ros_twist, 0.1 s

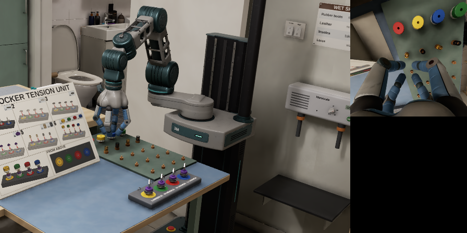R 495 -84 105, 0 0 -100, -47 88 0, 30, tips 0 -24 157, 24 0 157, 0 25 158, -24 0 158. Base. Camera 1753 1059 722, -78 -54 -31, -59 80 9

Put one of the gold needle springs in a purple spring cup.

twist: {linear: {x: 0.003, y: -0.045, z: -0.086}, angular: {x: 0.03, y: 0.01, z: -0.09}}
gripper: {position: 0.030}
thumb: {thumb_x: 0.000, thumb_y: 0.000, thumb_z: 0.000}
index: {index_x: 0.000, index_y: 0.000, index_z: 0.000}
middle: {middle_x: 0.000, middle_y: 0.000, middle_z: 0.000}
ring: {ring_x: 0.000, ring_y: 0.000, ring_z: 0.000}
cmd_vel: {linear: {x: 0.000, y: 0.000}, angular: {z: 0.00}}
